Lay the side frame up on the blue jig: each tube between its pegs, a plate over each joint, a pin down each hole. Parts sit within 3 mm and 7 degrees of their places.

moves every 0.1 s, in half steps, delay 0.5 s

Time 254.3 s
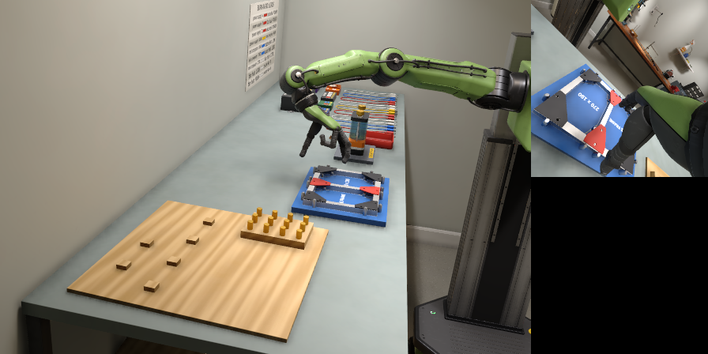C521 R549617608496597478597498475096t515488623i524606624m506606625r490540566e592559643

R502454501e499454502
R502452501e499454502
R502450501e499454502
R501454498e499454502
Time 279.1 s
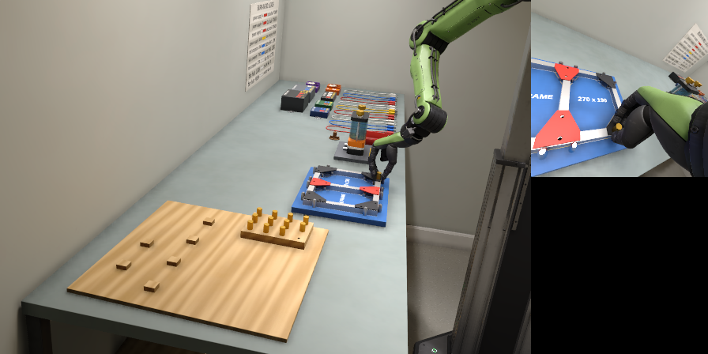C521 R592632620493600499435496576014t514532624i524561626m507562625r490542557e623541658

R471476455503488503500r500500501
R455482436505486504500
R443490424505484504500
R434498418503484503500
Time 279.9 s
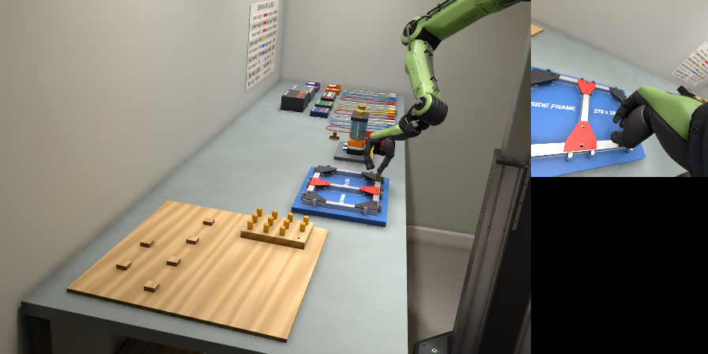C521 R585624609490600500425493566015t515532624i523562626m507562625r490540566e616539656

R428498422503484499500
R428498422503484499500
R428498424501484498500
R426498424501484498500
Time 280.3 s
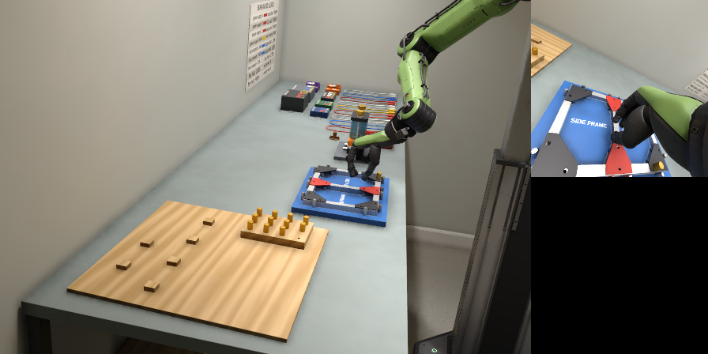C521 R571625592489599502418490557015t515532624i523562626m507562625r490540566e612547644

R425496425502484496500
R425496425502482496500
R425498425500482496500
R424498427498482495500
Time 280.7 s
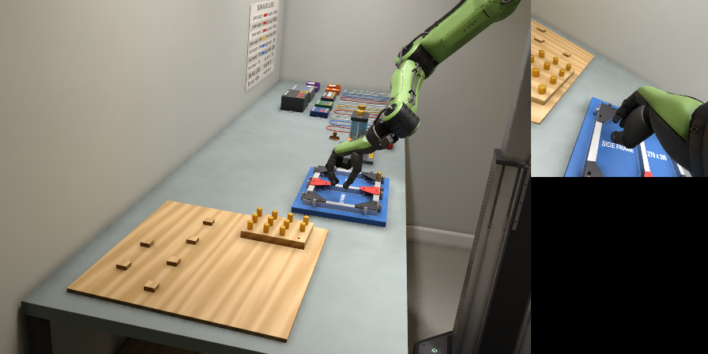C521 R556625576491600503412491547015t515532624i523562626m507562625r490540566e608553630

R427502431498482495500
R441506443498484495500
R462512462498488495500
R479512483499492497500
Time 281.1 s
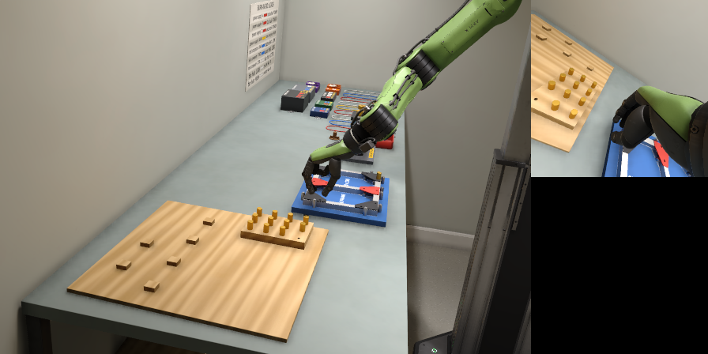C521 R540625560494600503407494536015t515532624i523562626m507562625r490540566e605556614

R490510494498496499500
R496506498
hold
R501500498500500500500
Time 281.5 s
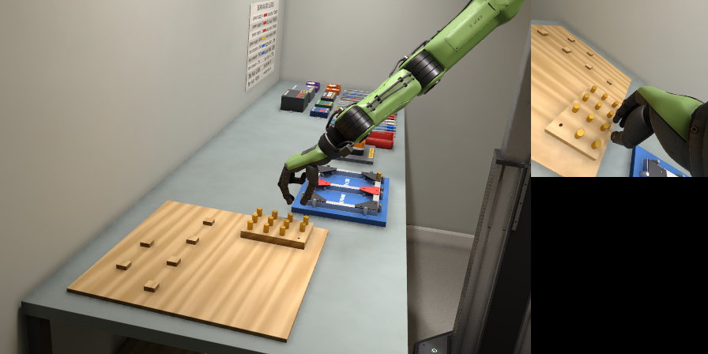C521 R527626547499600501403499524015t515532624i523562626m507562625r490540566e601555594

R500500500
hold
hold
hold
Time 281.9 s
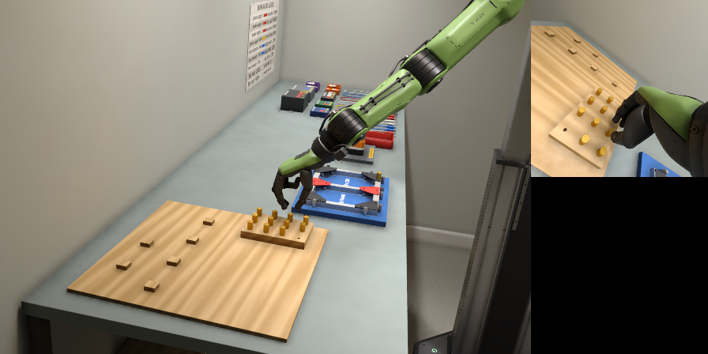C521 R525628545500600500402500522015t515532624i523562626m507562625r490540566e600553588

hold
R501510498500494500500
R503520499500488500500
R502526501500486500500
R502522501500486500500
R500516500500490500500
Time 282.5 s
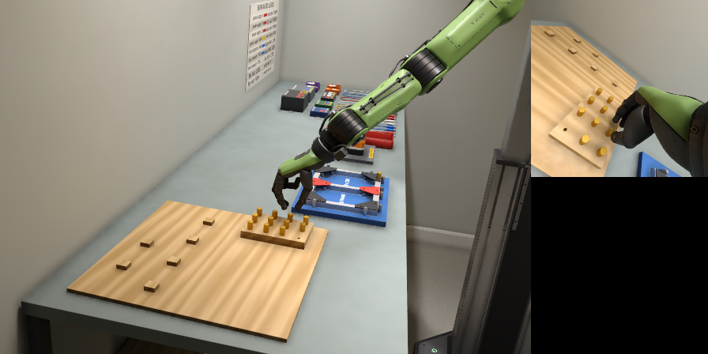C521 R525628545500600500402500522015t515532624i523562626m507562625r490540566e600553588

R500510500
R500504500500498500500
Ri500499500m500501501
hold
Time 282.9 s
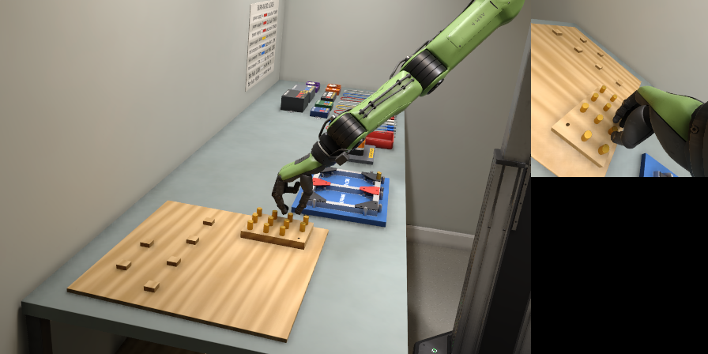C521 R525631545500600500401500515015t515532624i523562626m507562625r490540566e601554587

Rm500502501
hold
Rm500501500
Rt500505500i500494500m500495500
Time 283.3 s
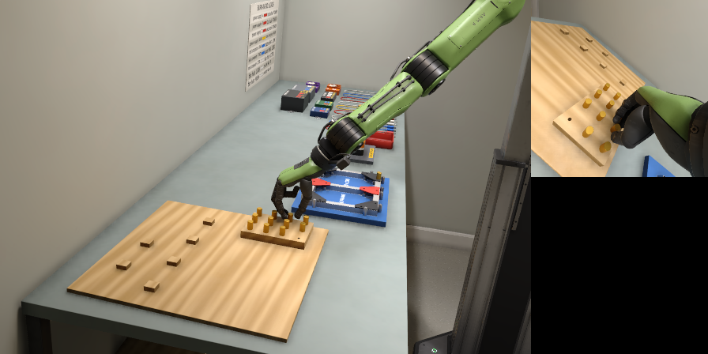C521 R525633545500600500401500510015t515532624i523562626m507561625r490540566e601554586

hold
Ri500493500m500495500
Rt500499500i500498499m500494500
hold
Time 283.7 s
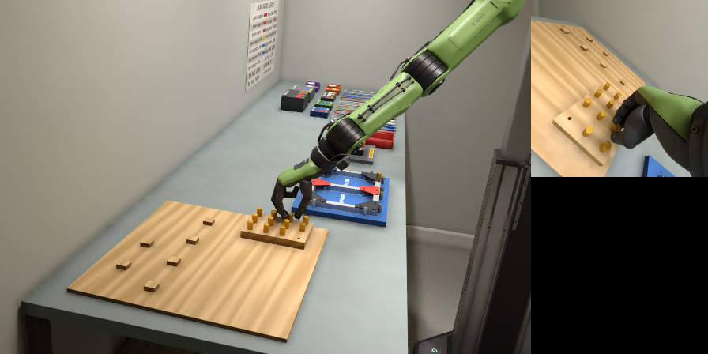C521 R525634545500600500401500510015t515532624i523561626m506562625r490540566e601554586

R500500500t501504499i499496499m500499499
Rt501510497i499494499m500499498r500500499
Rt501514496i499492498m499498498r500500497
Rt501512497m499496498
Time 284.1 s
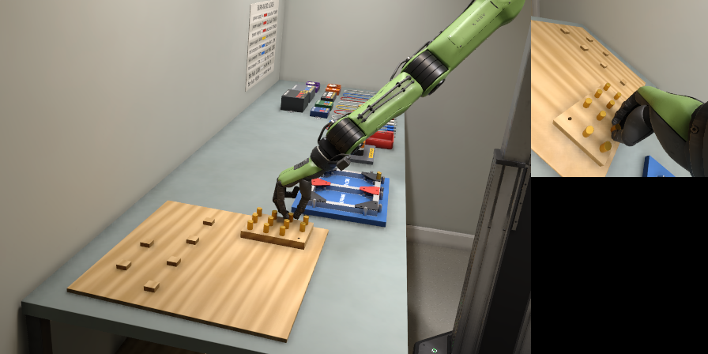C521 R525634545500600500401500510007t515535625i524557626m506557625r490540566e601554586

Rr500500497
R500498500i498492497r500500497
R500490500500504500500t502510497
R500482500500510500500m500496498r500500497
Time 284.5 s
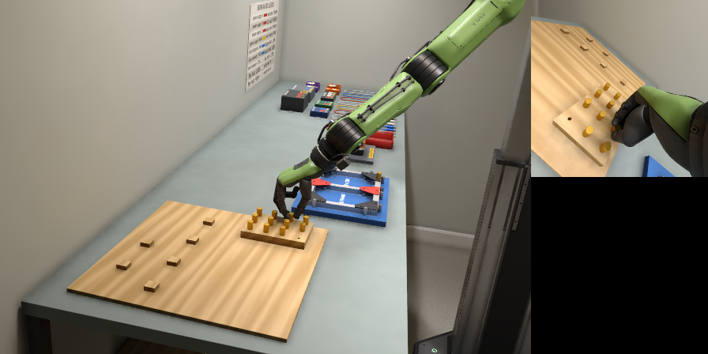C521 R525634545500600500401500510006t515535624i524556626m507555625r490540566e601554586

R502474501500514500500t503511496i497492497
R502468501499516502500r500501497
R507460505501516503500i497491497
R517456511503518503500m500496498r500501498
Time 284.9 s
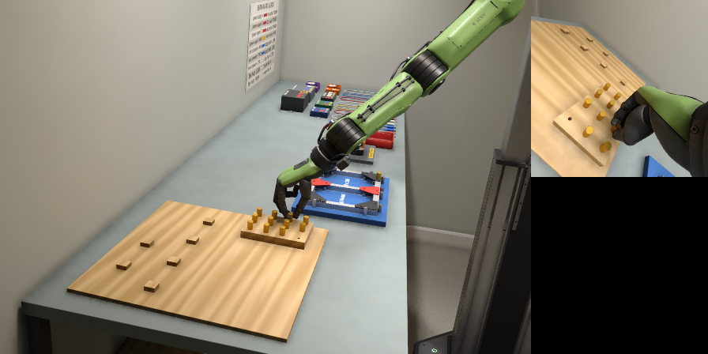C521 R525634545500600500401500510003t514537624i525555626m506555625r490541562e601554586

R536456524504518506500r500501499
R556462538503518508500t503513496i498490496m500495498
R575478553503518508500r500501499
R585494561502518505500i497490496
